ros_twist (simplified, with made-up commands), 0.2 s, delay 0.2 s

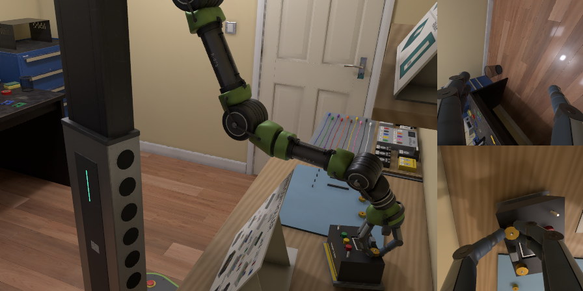R 180 -787 947, 0 1 -100, -48 88 0, 12, tips 0 -15 143, 12 14 145, -12 15 146. L 216 647 917, 54 41 -74, -62 -40 -67, 126, tips 0 75 145, 12 -74 147, -12 -74 147. Base. Camera -751 -1027 1620, 69 59 -41, 66 -75 3

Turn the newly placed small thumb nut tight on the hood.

right_twist: {linear: {x: -0.002, y: -0.001, z: 0.000}, angular: {x: 0.00, y: 0.00, z: 0.00}}
right_gripper: {position: 0.000}
right_thumb: {thumb_x: 0.000, thumb_y: -0.054, thumb_z: 0.035}
right_index: {index_x: 0.000, index_y: 0.047, index_z: 0.025}
right_middle: {middle_x: 0.000, middle_y: 0.051, middle_z: 0.030}
left_twist: {linear: {x: 0.000, y: 0.000, z: 0.000}, angular: {x: 0.00, y: 0.00, z: 0.00}}
left_gripper: {position: 0.126}
left_thumb: {thumb_x: 0.000, thumb_y: 0.000, thumb_z: 0.000}
left_index: {index_x: 0.000, index_y: 0.000, index_z: 0.000}
left_middle: {middle_x: 0.000, middle_y: 0.000, middle_z: 0.000}
cmd_vel: {linear: {x: 0.000, y: 0.000}, angular: {z: 0.00}}
